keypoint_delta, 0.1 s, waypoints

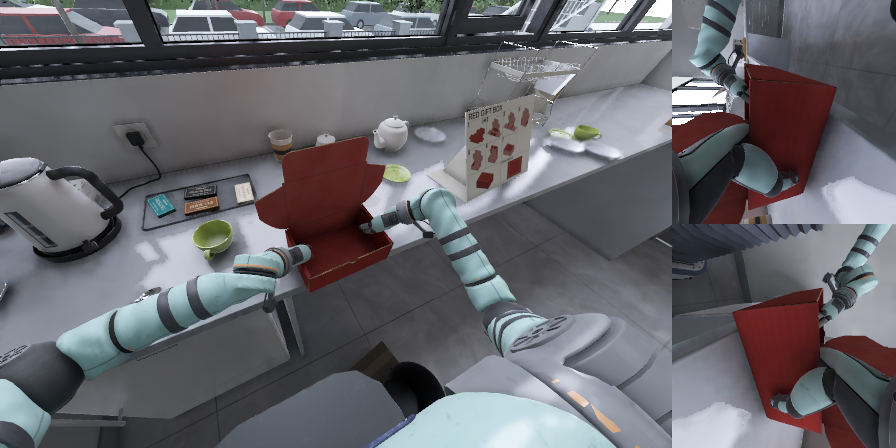R 120 500 444, -31 78 55, -89 -3 -46, 4, tips 10 32 104, 17 48 105, 4 49 105. L -85 498 338, -28 76 58, -88 3 -47, 4, tips 12 -31 103, 18 -47 104, 4 -48 105. Base. Head -25 42. Camera 1382, 3 74 67, 100 -5 0

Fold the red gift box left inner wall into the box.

R468498520507495508514495515t504519492i499488495m500494497 L455497544520498512514498504t501485494i499510496m499508496 B500500500 E503499
